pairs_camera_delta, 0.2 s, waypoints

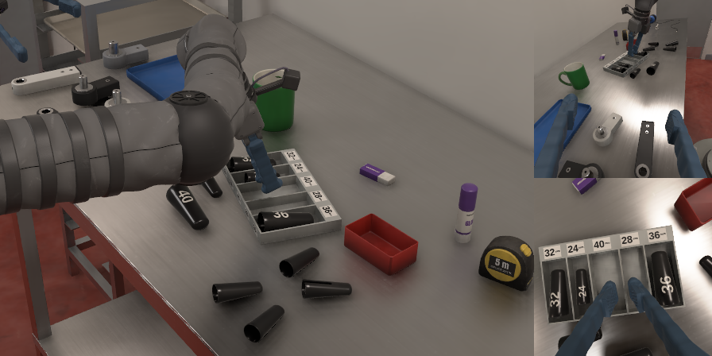R 1 0 1418, 32 74 59, 31 51 -80, 16. L -391 -264 1595, 81 56 -18, -57 66 -49, 124. Camera 1668, 1 -85 -53

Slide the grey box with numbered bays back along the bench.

R: position x=+0 y=+14 z=+8 rotation rx=+0.0 ry=+0.4 rz=+0.3 | L: position x=+0 y=+0 z=+0
